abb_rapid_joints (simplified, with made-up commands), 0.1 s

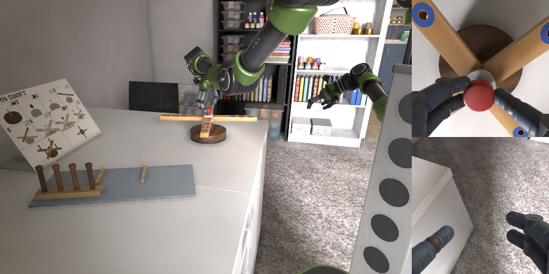R joints 31 -16 126 51 -82 63, 482 -330 146, 68 -18 -71, -26 -97 0, 59, tips 0 -39 145, 12 37 146, -12 37 146. L joints -5 42 58 37 -87 111, 721 103 141, 0 2 -100, 23 -97 -2, 25, tips 0 22 144, 12 -19 146, -12 -22 146. Torso joints 588. Base. Camera -390 728 511, 81 -45 -37, -49 -87 -1
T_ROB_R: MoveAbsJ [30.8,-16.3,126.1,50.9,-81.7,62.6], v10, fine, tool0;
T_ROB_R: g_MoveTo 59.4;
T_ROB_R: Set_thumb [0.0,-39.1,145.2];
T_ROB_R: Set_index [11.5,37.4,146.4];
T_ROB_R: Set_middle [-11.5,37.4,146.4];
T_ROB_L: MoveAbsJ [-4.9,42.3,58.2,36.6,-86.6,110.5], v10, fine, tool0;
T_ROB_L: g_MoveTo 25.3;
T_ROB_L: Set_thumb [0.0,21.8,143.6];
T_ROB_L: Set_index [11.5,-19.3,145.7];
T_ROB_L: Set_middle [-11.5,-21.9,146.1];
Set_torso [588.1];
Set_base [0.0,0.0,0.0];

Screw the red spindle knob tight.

T_ROB_R: MoveAbsJ [30.8,-16.3,126.1,51.0,-81.7,62.5], v10, fine, tool0;
T_ROB_R: g_MoveTo 60.1;
T_ROB_R: Set_thumb [0.0,-39.4,145.0];
T_ROB_R: Set_index [11.5,37.8,146.4];
T_ROB_R: Set_middle [-11.5,37.8,146.4];
T_ROB_L: MoveAbsJ [-4.8,53.1,37.8,38.3,-101.9,76.0], v1000, fine, tool0;
T_ROB_L: g_MoveTo 10.2;
T_ROB_L: Set_thumb [0.0,6.8,138.6];
T_ROB_L: Set_index [11.5,-6.3,141.7];
T_ROB_L: Set_middle [-11.5,-7.9,142.1];
Set_base [-0.2,0.0,0.0];
